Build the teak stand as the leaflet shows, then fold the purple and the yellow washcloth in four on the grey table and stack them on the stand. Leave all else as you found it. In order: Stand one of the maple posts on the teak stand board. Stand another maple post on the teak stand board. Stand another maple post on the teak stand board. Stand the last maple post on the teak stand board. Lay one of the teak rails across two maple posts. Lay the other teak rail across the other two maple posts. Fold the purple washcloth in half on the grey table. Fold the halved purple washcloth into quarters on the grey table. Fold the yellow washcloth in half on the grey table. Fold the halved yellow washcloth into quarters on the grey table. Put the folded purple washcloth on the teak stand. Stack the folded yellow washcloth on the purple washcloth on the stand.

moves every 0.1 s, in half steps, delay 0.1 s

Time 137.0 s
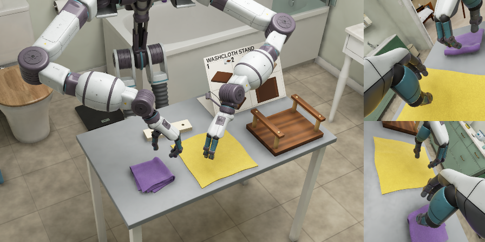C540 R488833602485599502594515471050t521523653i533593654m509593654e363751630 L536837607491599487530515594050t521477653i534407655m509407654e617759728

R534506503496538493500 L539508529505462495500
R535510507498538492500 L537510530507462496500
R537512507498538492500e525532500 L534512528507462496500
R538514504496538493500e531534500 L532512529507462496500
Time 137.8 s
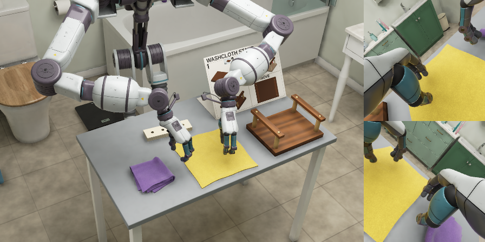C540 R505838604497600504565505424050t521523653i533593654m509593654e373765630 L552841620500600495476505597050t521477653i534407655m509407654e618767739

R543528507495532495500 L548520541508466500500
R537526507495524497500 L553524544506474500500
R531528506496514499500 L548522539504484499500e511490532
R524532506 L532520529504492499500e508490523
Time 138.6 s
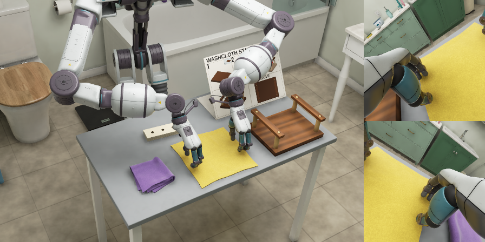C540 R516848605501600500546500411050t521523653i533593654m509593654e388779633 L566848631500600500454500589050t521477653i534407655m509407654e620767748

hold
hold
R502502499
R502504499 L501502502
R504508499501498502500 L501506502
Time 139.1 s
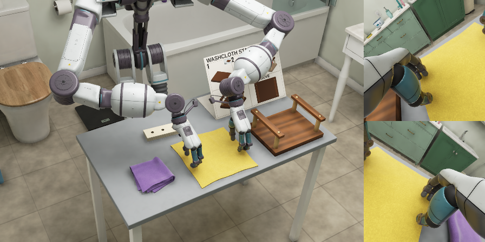C540 R516848605501600500546500411050t521523653i533593654m509593654e388779633 L566848631500600500454500589050t521477653i534407655m509407654e620767748

R502516501 L501514502
R502522499 L500520500
R500520500 L500518500
R500512500 L500512500
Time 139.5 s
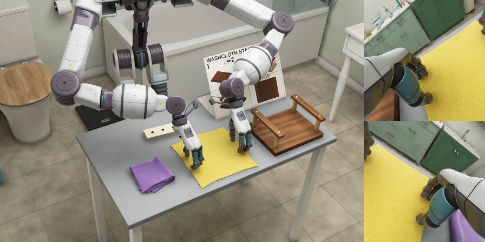C540 R516851605500600501547501412050t521523653i533593654m509593654e389780633 L566850631500600500454500589050t521477653i534407655m509407654e620768748

R500510500 L501508502
Rt500503500i500499500m500499500 L499510502t500497500i500503500m500501500
Rt500506500i500496500m500496500 L500508500500500500500t500494500i500506500m500505500
R500508500 L500508500
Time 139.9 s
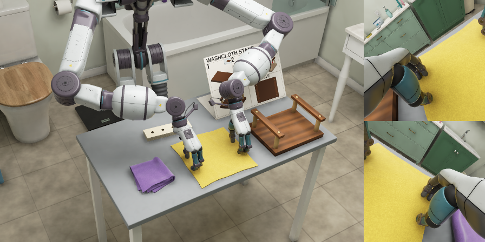C540 R517852605500600500547500412049t521523653i533593654m509592654e389781633 L566851631500600500454500589049t521477653i534407655m509407654e619768748

Ri500496500 Lt500495500i500506500
Rt500505500i500496500m500496501 Lt500495500i500506500m500504501
Ri500496500 Li500506500m500504501
Rt500505500i500496500m500496500 Lt500495500i500507500m500505500
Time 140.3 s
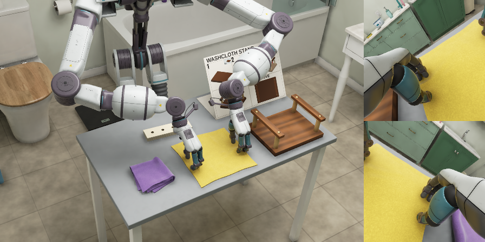C540 R517852605500600500547500412042t521527653i533589654m509589654e389781633 L566851631500600499454501589039t521472653i534413655m509412654e619769749

Rt500505500i500496500m500495500 Lt500495500i500507500m500506500
R500506500t500505500i500496500m500495500 Lt500494500i500507500m500505500
Rt501506499i500496500m500496500 L500506500t500494500i500508499m500505500
Rt501506499i500496500m500495500 Lt500494500i500508499m500505500
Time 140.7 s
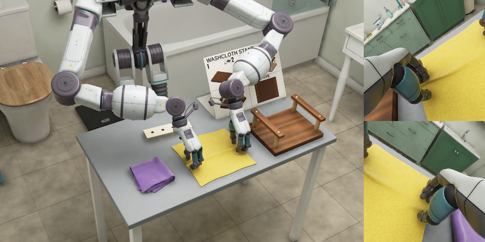C540 R517852605500600500547500412032t521531654i533585654m509583654e389781633 L566851631500600499454501589027t521468654i534420655m509419655e619769749

Ri500496500 Lt500494499i500507499m500505500
Rt500503500i500496500m500496500 Lt500493499i500505500m500505500
R498508501t500503500i500496500m500496500 Li500505500m500505500
Ri500495500m500496500 Lt500495500i500505500m500505500
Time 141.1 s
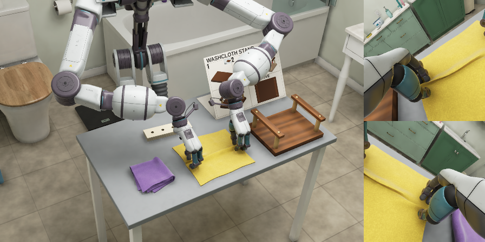C540 R517852605500600500547500412023t522536653i533580654m509579654e389781633 L566851631500600500454500589015t521462653i534428655m509425654e619769748

Rt500504500i500495500m500496500 L500508500t500495500i500506500m500505500
Rt500504500i500495500m500496500 Lt500495500i500506500m500505500
Rt500504500i500495500m500496500 Lt501494500i500506500m500505500
Rt500505500i500495500m500495500 Lt501493499i499506499m500505500
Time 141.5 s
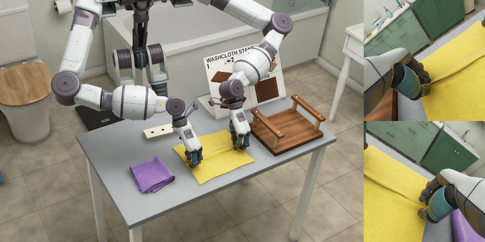C540 R517852605500600500547500412017t522538653i533576655m509575654e389781633 L566851631500600500454500589005t521458654i534434655m509431654e619769748

Rt500505500i500494500m500495500 Lt501497499m500505500
Rt500506500i500494500m500495500 Li499502499m500505500
Rt500501499i500493499m500494499 Lm500506499
Ri500494499m500494499 L501508502t501486497i498506498m499504498
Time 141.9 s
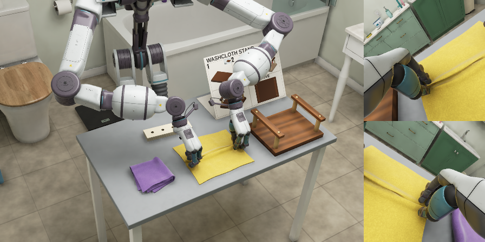C540 R517852605500600500547500412011t522540654i534571656m509571655e389781633 L566851631500600500454500589002t521458654i534437655m509435655e619769748

Ri500498499m500494499 Lt502476493i497511496m499507495
Rm500495500 Lt504469489i496515494m498510493
Rm500495500 Lm499512493
Rt500502500i500499500m499500500
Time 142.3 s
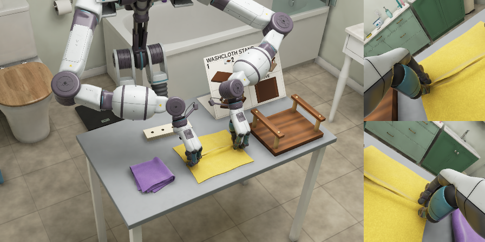C540 R517852605500600500547500412006t522539653i534567655m509565654e389781633 L566851631500600500454500589000t521456654i534438655m509436654e619769748

Rt500511498i499494499m499497498 Lt503471489
Rt502521494i498490497m499493496 Lm497511494
Rt503526491i497487495m499489494
Rt503524491i497488495m499488494
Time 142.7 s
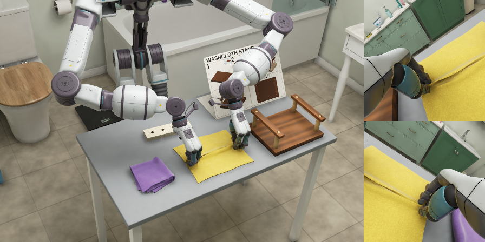C540 R517852605500600500547500412000t522544653i534565654m509563654e389781633 L566851631500600500454500589000t522456654i534438655m511436654e619769748

hold
Rt502524491
Ri497488495
hold
R499506498 L502506501
R500488500498500499500 L502488501498500499500
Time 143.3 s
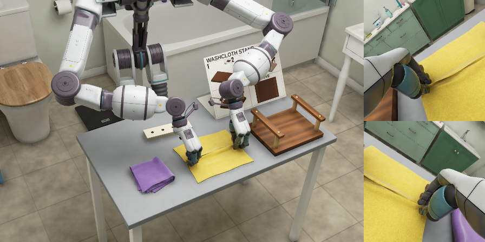C540 R517852605500600500547500412000t522545652i534563654m510562654e389781633 L566851631500600500454500589000t521456654i534438655m508436654e619769748

R498466501493500498500 L500466500495500497500
R499440502491502496500m497488494 L498440501493500496500
R501424502491502496500e493472487 L498424501492500494500
R505422495491500496500e496468485 L502422493490500494500
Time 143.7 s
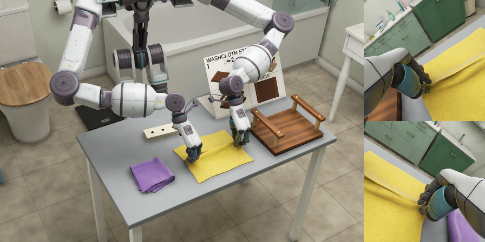C540 R517845605502600496547496412000t522545652i534563654m509562654e388780633 L566844631502600496454504588000t521455654i534438655m508436654e620767750

R510426483488500495500e500472485 L507426481488500495500
R519444464486500493500e508482490 L519442462488500493500
R529458447485500491500e516486490 L529458447487500491500
R535468437485500491500e523488492 L534468435485500491500
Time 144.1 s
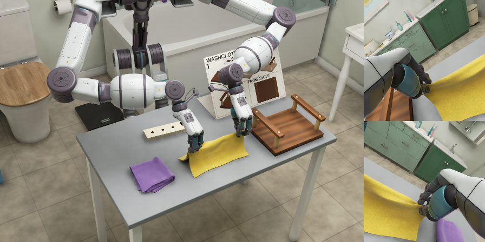C540 R519830601506599488546486412000t522545652i534563654m507561653e387774630 L568829627506599488454514588000t521455654i534438655m508436654e622762750

R534472435485500491500e523492492 L534472435485500491500
R534470435483500492500e525494493 L534472435483500492500
R534474435483500492500e525496493 L535472437483500492500
R534472435483500492500e525494493 L534470435483500492500
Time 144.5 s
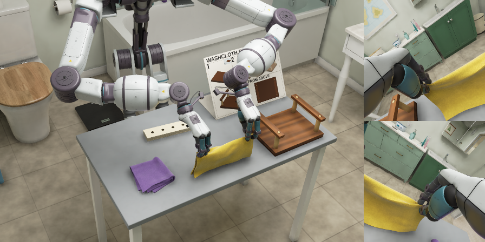C540 R526823587511597477545475414000t522545652i534563654m507561654e392772628 L575822613512597478455525586000t521455654i534438655m508436654e621762745

R533474437485500491500e524496496 L533474437485500491500
R528480449487500491500e520500497 L528482449488500493500t504472489
R521484461490500494500 L521484461488500495500
R509494481493500498500 L509492481
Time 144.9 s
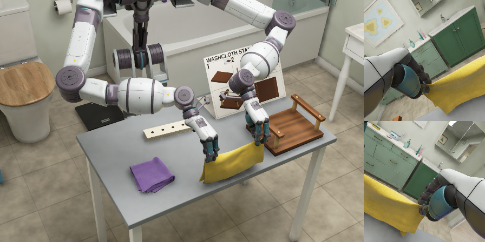C540 R533817574516593468543464417000t522545652i534563654m507561654e398770627 L582816600517593469456536583000t521455654i534438655m508436654e620763740

hold
R500500500
R500500500499500498500
L500502500
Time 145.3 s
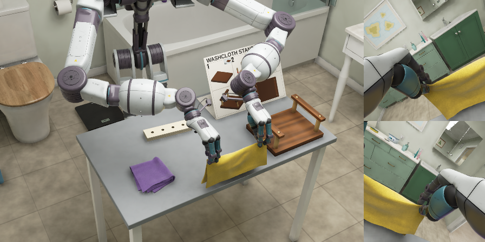C540 R535816572517592465543461418000t522545652i534563654m507561654e399770627 L583815597518592466457539581000t521454653i534438655m508436654e619763740

R500502500
L500502500
L500502500
hold
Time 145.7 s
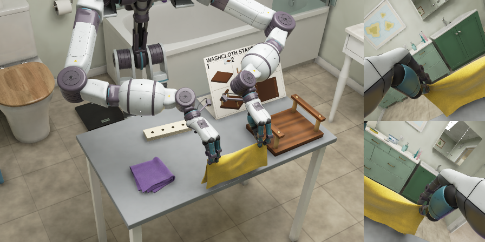C540 R535816571518592465542461418000t522545652i534563654m507561654e399771627 L583815597518592466457539581000t521454653i534438655m508436654e619764740

L500502500
hold
hold
hold
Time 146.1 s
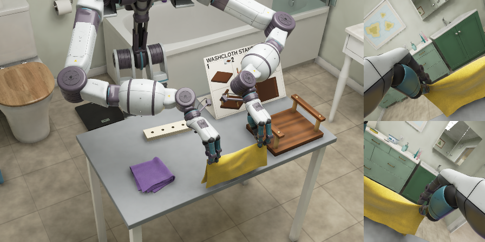C540 R535816572518592465542461418000t522545652i534563654m507561654e399771627 L583816597518592466457539581000t521454653i534438655m508436654e619764740

hold
hold
hold
hold
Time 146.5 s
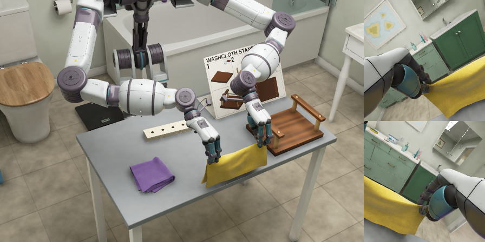C540 R535816572518592465542461418000t522545652i534563654m507561654e399771627 L583816597518592466457539581000t521454653i534438655m508436654e619764740

hold
hold
hold
hold
hold
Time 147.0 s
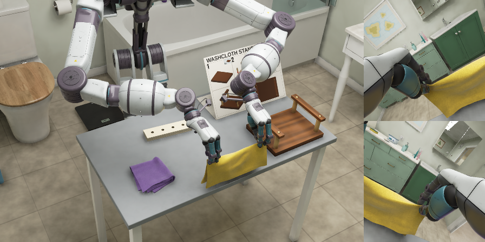C540 R535816572518592465542461418000t522545652i534563654m507561654e399771627 L583816597518592466457539581000t521454653i534438655m508436654e619764740

hold
hold
hold
hold
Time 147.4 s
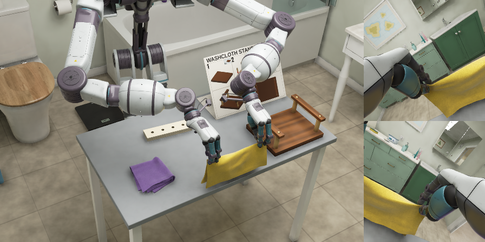C540 R535816572518592465542461418000t522545652i534563654m507561654e399771627 L583816597518592466457539581000t521454653i534438655m508436654e619764740

R492510517500498500500 L490508515e502496508
R482518534 L480516534499502498500e505498517
R472528551 L472526551
R466534561502500501500 L466534561502500499500
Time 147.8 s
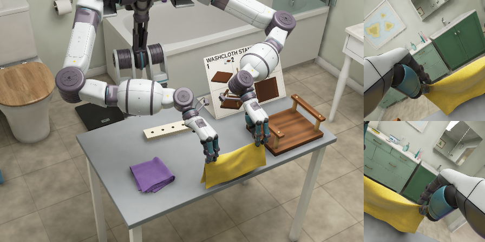C540 R533818576518592465543461419000t522545652i534563654m507561654e396772628 L581818602518592465458539582000t521454653i534438655m508436654e620763742

R466534565505500503500e467518515 L466534565504500501500
R467532565507500502500e470512512 L467534565507500502500
R467534563510500506500e472510512 L467536563510500506500
R467538563515500509500e478512510 L467538563514500507500
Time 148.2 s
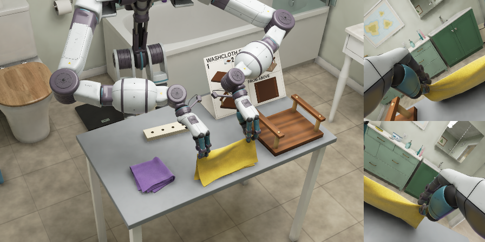C540 R525825590517593468543464417000t522545652i534563654m507561654e389776631 L574825615517593468457536583000t521454653i534438655m508436654e621765749

R466536561517500510500e481506507 L468536560517500510500
R468540558520500511500e485504506 L468542560522500511500
R471544555522500513500e491504504 L471544555524498512500
R472548551524500514500 L472548551524498514500
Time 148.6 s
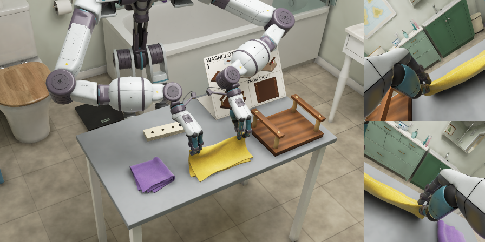C540 R518834603511597480546477414000t522545652i534563654m507561654e385778633 L567833629511597480455523586000t521455654i534438655m508436654e621766753

R475556548526500514500 L475556546524500514500
R478556543524500512500 L478556543522500511500
R483548531517500510500 L484548533517500508500e497504497
R487536522510500506500 L488538524512500505500
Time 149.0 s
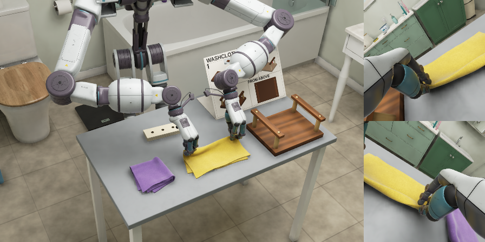C540 R513845613502600497547496412000t522545652i534563654m507561653e384781635 L561845639502600496454505588000t521455654i534438655m508436654e621767754

R493520512505500503500 L494518510507500502500
hold
hold
hold
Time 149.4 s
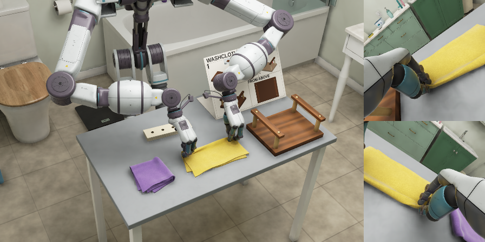C540 R512849616500600500547500412000t522545652i534563654m507561653e384782636 L560848641501600500454500589000t521455654i534438655m508436654e620768753

hold
hold
hold
L500498500
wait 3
Rt502520493i497492497m501493496 Lt503476491i496510496m499508496
Rt501505498i499506500m502508500 Lt502493496i499495500m500494499
